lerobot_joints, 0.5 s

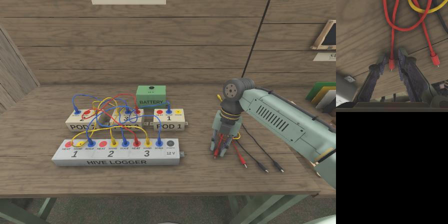R joints 84 98 -83 111 108 -99 -125, 593 -197 22, -15 8 -98, -46 -89 0, 26. Torso joints 612. Base. Head 0 40. Camera 241 0 501, 77 0 -64, 0 -100 0
{"j1.pos": 84.3, "j2.pos": 98.4, "j3.pos": -83.2, "j4.pos": 110.8, "j5.pos": 108.4, "j6.pos": -99.1, "j7.pos": -124.7, "grip.pos": 22, "t1.pos": 611.9, "forward.pos": 0.0, "left.pos": 0.0, "turn_left.pos": 0.0, "pan.pos": 0.0, "tilt.pos": 40.1}

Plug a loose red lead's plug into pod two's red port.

{"j1.pos": 84.4, "j2.pos": 98.3, "j3.pos": -83.3, "j4.pos": 110.9, "j5.pos": 108.3, "j6.pos": -99.0, "j7.pos": -124.7, "grip.pos": 0, "t1.pos": 611.8, "forward.pos": 0.1, "left.pos": 0.0, "turn_left.pos": 0.0, "pan.pos": 0.0, "tilt.pos": 40.1}
